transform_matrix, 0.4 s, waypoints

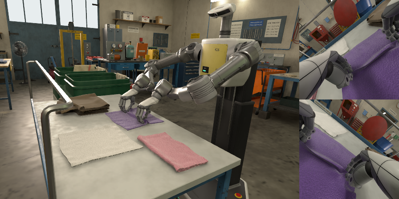R 603 -211 815, 7 1 -100, 98 18 8, 2, tips 19 49 129, 24 68 134, 7 67 134, -11 66 132. L 567 -18 815, 9 2 -100, -98 -17 -9, 0, tips 19 -50 129, 25 -67 134, 7 -66 133, -11 -65 131. Base. Camera 977 976 1236, -40 -88 -26, -92 40 4
right matrix: -0.177 0.981 0.075 0.603 0.984 0.176 0.012 -0.211 -0.001 0.076 -0.997 0.815; gripper: 0.002; thumb: 0.019 0.049 0.129; index: 0.024 0.068 0.134; middle: 0.007 0.067 0.134; ring: -0.011 0.066 0.132
left matrix: 0.172 -0.981 0.087 0.567 -0.985 -0.171 0.017 -0.018 -0.001 -0.089 -0.996 0.815; gripper: 0.000; thumb: 0.019 -0.050 0.129; index: 0.025 -0.067 0.134; middle: 0.007 -0.066 0.133; ring: -0.011 -0.065 0.131
base: 0.000 0.000 0.000

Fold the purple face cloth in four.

right matrix: -0.177 0.978 0.113 0.598 0.984 0.177 0.013 -0.213 -0.008 0.114 -0.993 0.810; gripper: 0.000; thumb: 0.020 0.070 0.119; index: 0.022 0.049 0.128; middle: 0.006 0.056 0.131; ring: -0.011 0.062 0.132
left matrix: 0.172 -0.978 0.122 0.562 -0.985 -0.170 0.024 -0.019 -0.003 -0.125 -0.992 0.810; thumb: 0.020 -0.070 0.119; index: 0.023 -0.046 0.127; middle: 0.007 -0.058 0.131; ring: -0.011 -0.062 0.131
base: 0.000 0.001 0.000
